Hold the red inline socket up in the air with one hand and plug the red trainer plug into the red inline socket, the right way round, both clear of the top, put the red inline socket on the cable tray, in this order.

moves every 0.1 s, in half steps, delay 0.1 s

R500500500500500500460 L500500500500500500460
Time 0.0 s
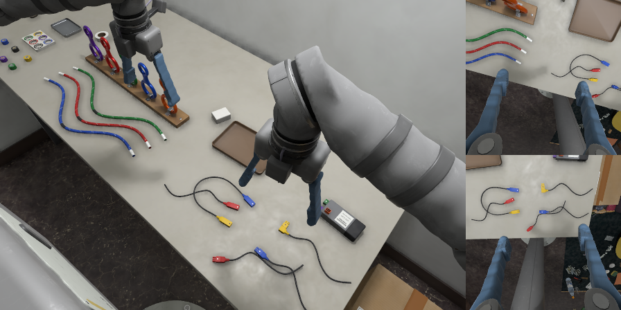C554 R524627318500600500583500445124e582581260 L455629391500600500583500445124e373579387

R494508499501518498460 L504504497500502500460
R488518497504544497460 L509508491500508500460
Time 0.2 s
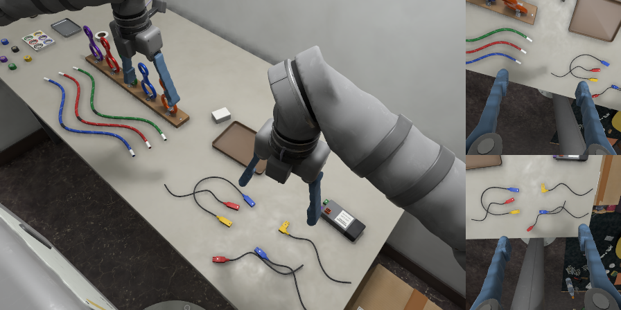C554 R524627318500600500583500444124e582581260 L455629391500600500583500445124e373579387

R478532494505574494500 L517514484500512500500
R470544492507600490460 L524518478500516500460
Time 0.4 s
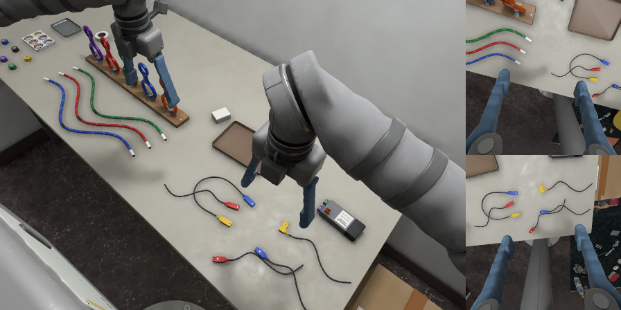C554 R523629317501600501574500433101e581583260 L456630390500600500582500443108e374579387

R464552492509616486460e481526540 L528522474501520498460
R462554491507624486460e477504547 L532524471501522498460
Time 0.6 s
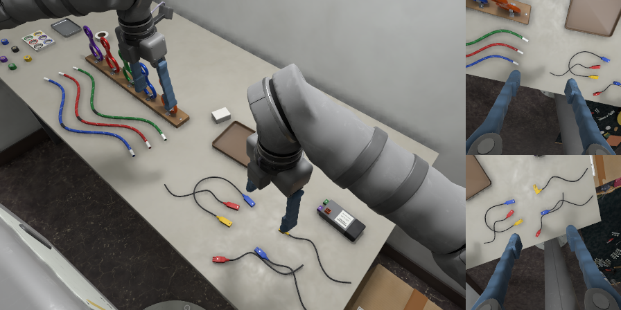C554 R521633317505600502551499414084e580586262 L458631388500600500579500439084e376580388

R465556490503628484460e475490552 L535528468501524498460
R466556488501628485461e470494557 L538530467501526498479
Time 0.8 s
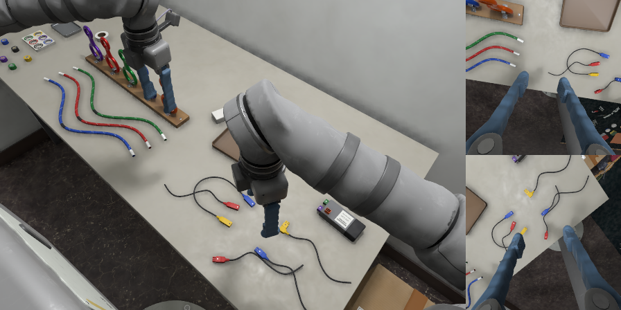C554 R517638316510599501517499401061e578587266 L461633385500600500575500434042e378582389

R468556489498628486500e469504556 L541534464501528498500
R467556486495628487500e469514551 L543536461501532498500
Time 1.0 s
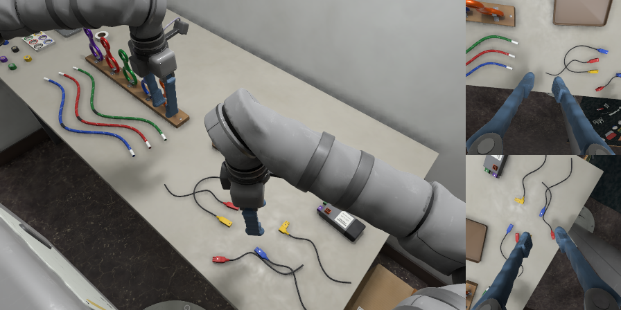C554 R515643315514599496479499402044e576586271 L464636383501600500569500428034e381584389

R468558487493628488500e468532543 L547540458501534498500
R468560489490628489500e472546531 L548544455501536498500
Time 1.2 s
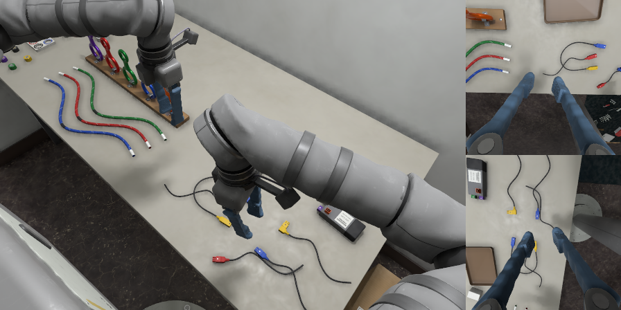C554 R513646314515598491453499412034e573587276 L467638380501600501564500423034e385586390

R468560489487628489500e477566516 L552548452501538498500
R468560489486628493500e485574499 L556552449501540498500
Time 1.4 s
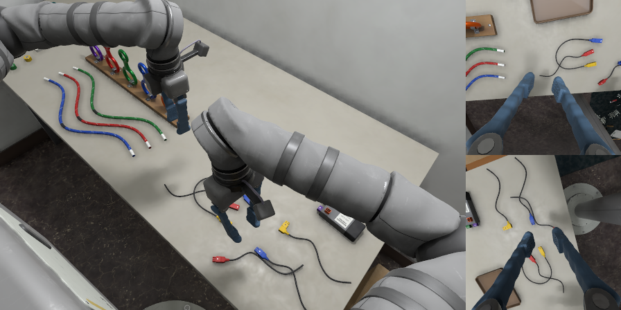C554 R509653313513597480418499443034e571591279 L472643375501600501554500416034e389589390

R468560489487628496500 L559558446501544498500
R467562491485626499500 L563566444501548498500
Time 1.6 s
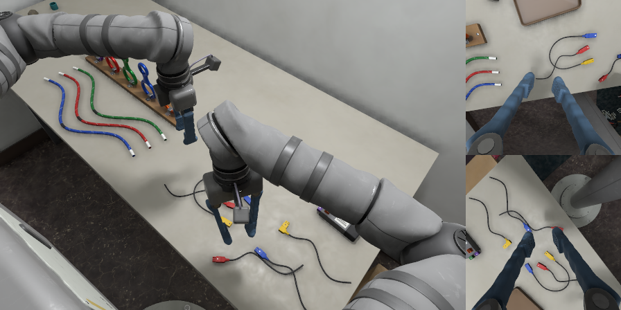C554 R506658312506596472403500477034e569597280 L477647371502600501543500410034e394593390

R469562492486626502500 L564574440501550498500
R470564492485628504500 L567580439502554496500e568584473
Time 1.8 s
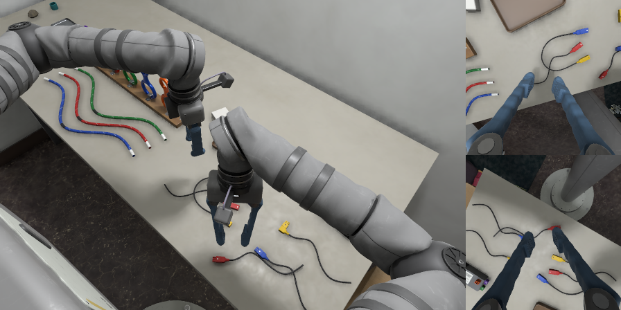C554 R504661311498595469400500505034e568605277 L481652368502600501533500406034e400598389

R471564495488628507500e491622403 L567586439500556496500e566594465
R473566496489628510500 L567592439500558496500e563598457
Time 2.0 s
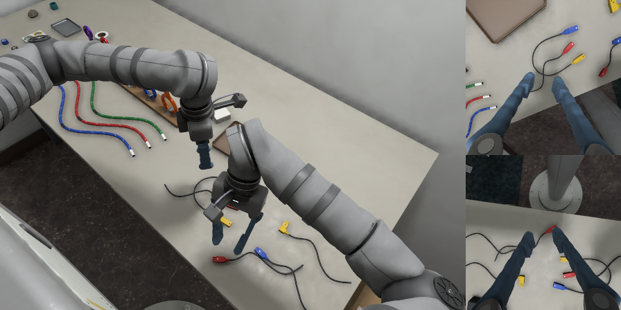C554 R501668311482593468413500550034e568616271 L488660361503600500514500401034e406604387

R476564499489626513500 L564598442500558496500e555596451
R478564500491626514500 L557602445500558496500e548594446
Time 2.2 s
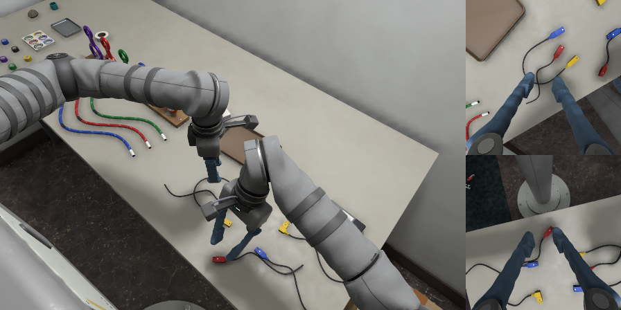C554 R498674311468591475438499578034e567626262 L494668356503600499497500400034e412613384

R484558501494614513500 L546594455502550496500e534582448
R488548501497592510500 L535578468501542498500e523566456
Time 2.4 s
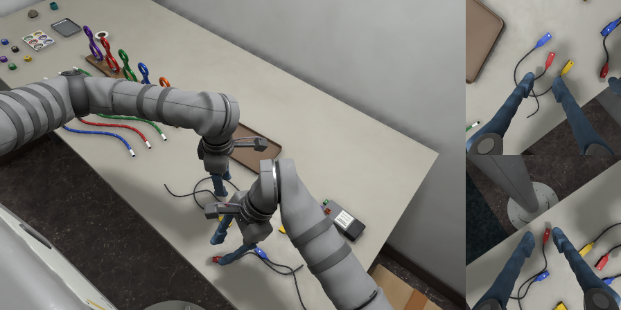C554 R497679311457589486470500595034e563637251 L499677352504600498480499402034e417620380

R493530501499560506500e470544419 L523554480501528498500
R497516501501532503500e489518459
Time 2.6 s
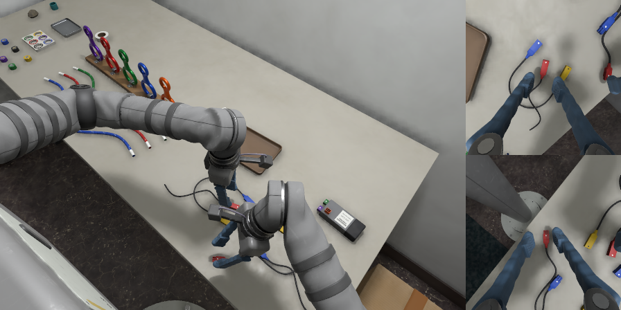C554 R496683311452588497496500600034e559645240 L502683349504600498469499405034e419627375

hold
hold
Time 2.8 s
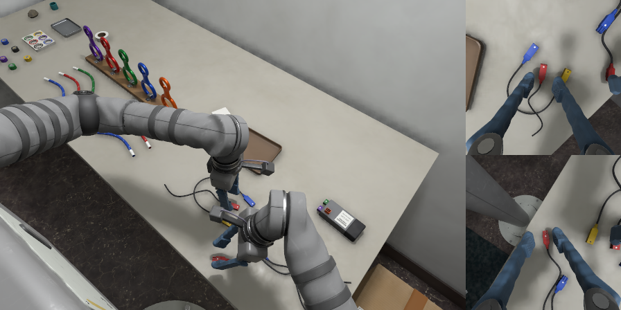C554 R495684311451587502504500600034e557647235 L502685348504600498465500406034e420629374

L500500500
hold
R500504500500500500488 L500506500501500498488
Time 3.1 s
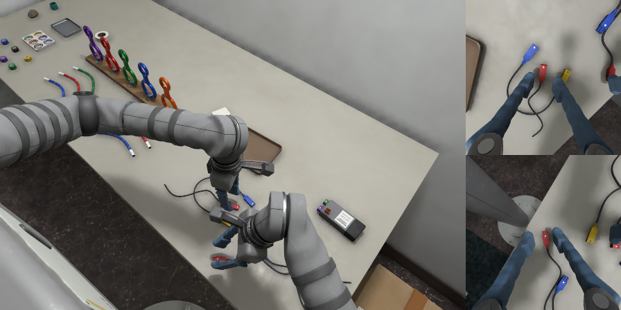C554 R495684311452587502505500600034e557647234 L502685348504600498465500406034e420630373

R502522501 L499524502
R502540501 L500542504
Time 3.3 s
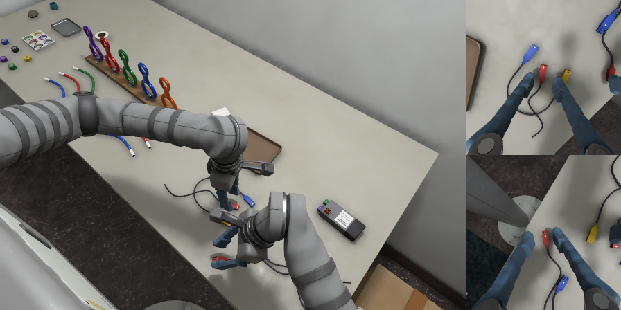C554 R496685311452587502505500600034e557647234 L503686348505600498465500406034e420630373

R502550501 L500550504
R502546501 L501546503
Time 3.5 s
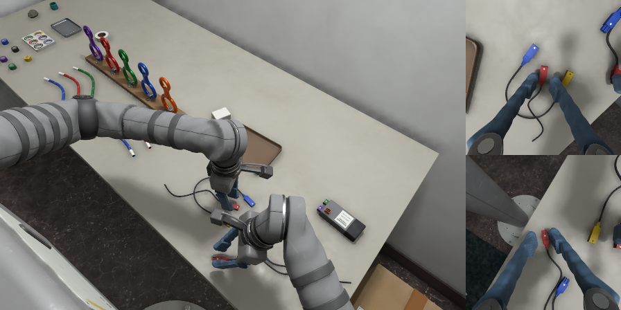C554 R496688311451587502505500600022e557648233 L502690349505600498465500406022e419631372

R500534500 L500532500
R500522500 L500522500
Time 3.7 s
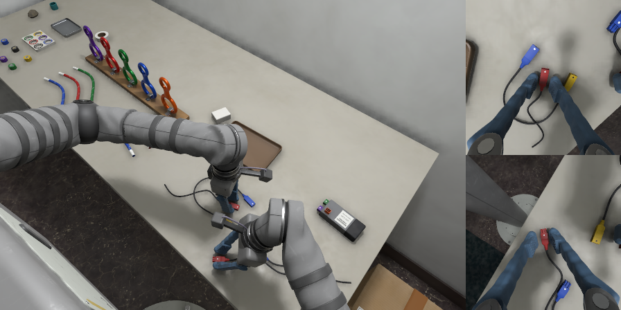C554 R496692311451587502505500600022e556649232 L502694349505600498465500406022e419634371

hold
R500506500
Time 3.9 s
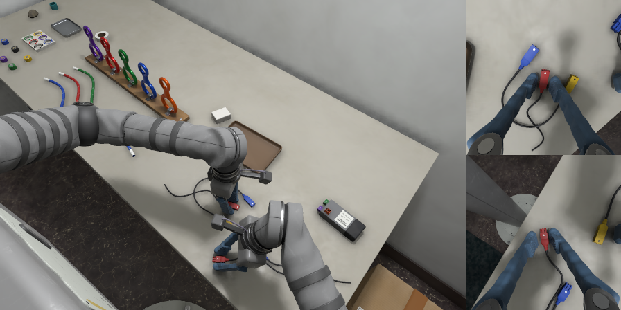C554 R496694311451587502505500600022e555650232 L502695349505600498465500406022e418635370

hold
R500504500500500500490 L500504500500498500478
R500504500500500500490
R500504500500500500490
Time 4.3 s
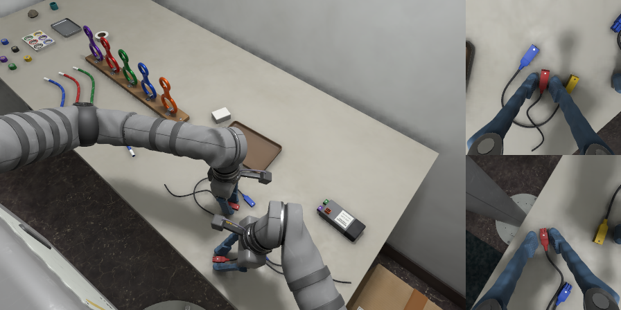C554 R496694311451587502505500600022e555650232 L503695349505600498465500406022e418635370

L500504500500500500500
L500502500
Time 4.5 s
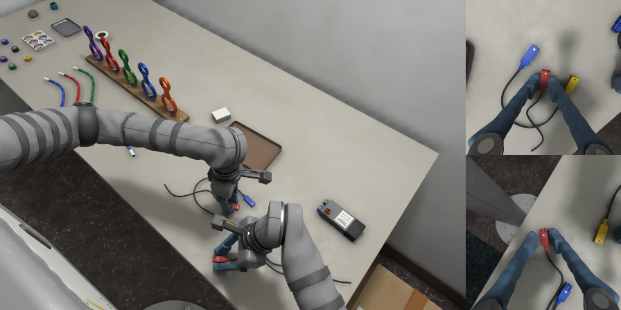C554 R496694311451587502505500600022e555650232 L502695349505600498465500406013e418635370

R500502500500500500493
R500502500500500500493
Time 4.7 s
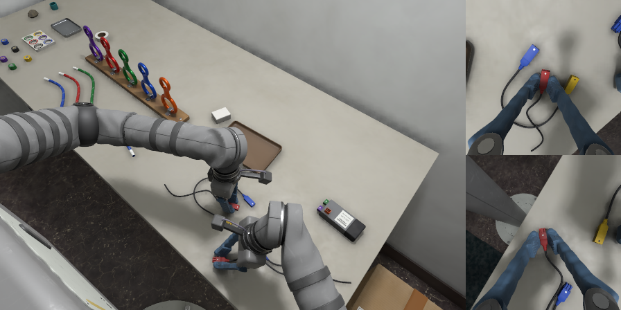C554 R496694311452587502505500600014e555650232 L502695349505600498465500406013e418635370

R500502500500500500493
hold
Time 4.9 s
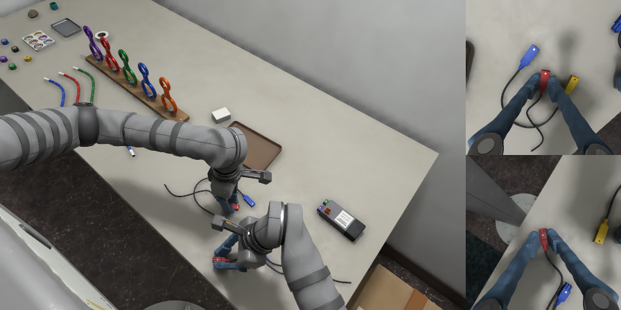C554 R496694311452587502505500600013e555650232 L502695349505600498465500406013e418635370

hold
R503474499 L504488500500502500500
R507444499 L511476501500504500500
R526410497500508500500 L531468500500508500500
